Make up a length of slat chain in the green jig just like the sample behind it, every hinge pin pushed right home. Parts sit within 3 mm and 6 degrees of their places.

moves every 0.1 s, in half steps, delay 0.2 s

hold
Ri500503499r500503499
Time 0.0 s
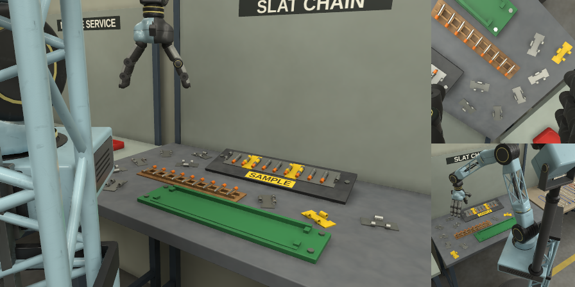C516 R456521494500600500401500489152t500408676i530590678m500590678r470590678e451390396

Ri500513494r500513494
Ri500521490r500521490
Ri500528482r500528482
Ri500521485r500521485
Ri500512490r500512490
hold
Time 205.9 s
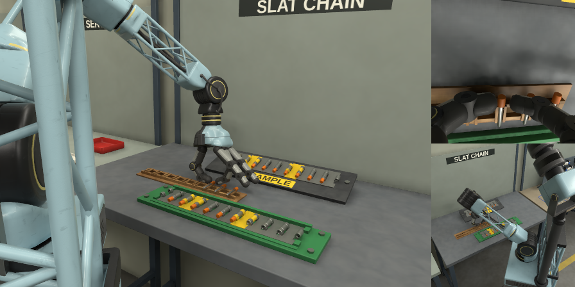C516 R502596478506597478585483450014t500481658i530625657m500518660r470624657e417461444

Rt500499500
hold
Rt500503500m500497500
Rt500505500m500495500
Rm500495500
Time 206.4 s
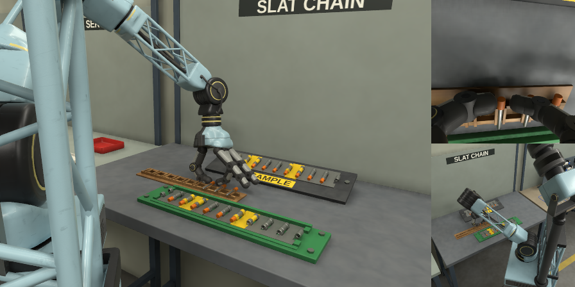C516 R502596478506597478585484450014t500480658i530625657m500518660r470624657e417461444

Rt500504500m500495500
Rt500499500m500498500
Rt500503497i500499501m500492495r500498502
Rt500509493i500495504m500484489r500494505
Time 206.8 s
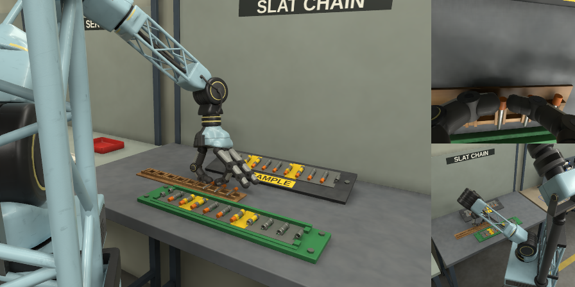C516 R502596478506597478585484450006t500484658i530625657m500514661r470624657e417461444

Rt500515490i500492507m500477484r500493506
Ri500492506m500479486r500492506
Rt500514492i500492506m500478487r500492506
Rt500514492i500492506r500492506
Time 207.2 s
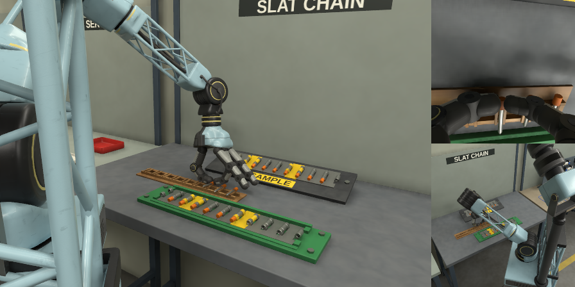C516 R502596478506597478585484450003t500485657i530621661m500511659r470620661e417461444

Ri500492505m500478486r500492505
Ri500492505r500492505
R500492500t500514491i500492505r500492505
R498476499i500492505r500492505
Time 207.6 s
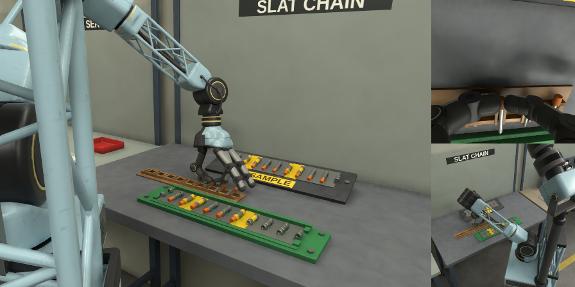C516 R502596478506597478585484450002t500485657i530611668m500511660r470611668e417461444

R500460490500496500500i500492505r500492505
R505454469500486500500
R509456450501470498500
R508468437504446498500
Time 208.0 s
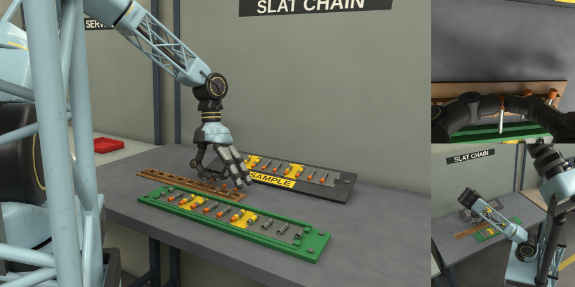C516 R501592477506597478586483451002t500485657i530602674m500511660r470601673e416459442

R506480433504428498500
R509490435504420498500
R510496441504420498500
R507498441504420498500
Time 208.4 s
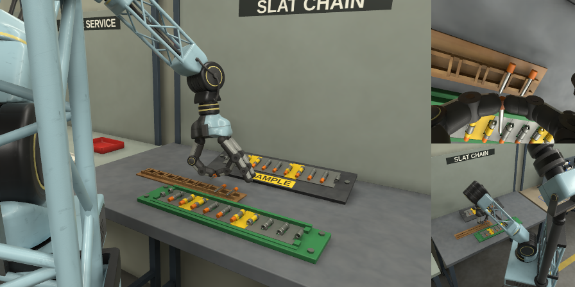C516 R503585465514598485597483484002t500485657i530599675m500511660r470598675e418444429

R507498446503426500500
R506498453503436500500
R508498461503444502500
R507498463503450502500e556468442
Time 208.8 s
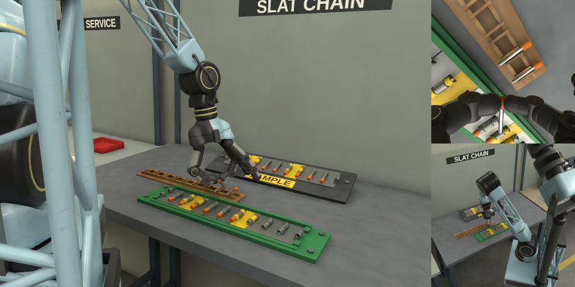C516 R505584453520598498590482540002t500485657i530599675m500511660r470598675e429429412

R507498463503452502500e545476451
R504500466502452501500e539482456
R506500467502454501500e539484459
R506500467502456501500e537488462
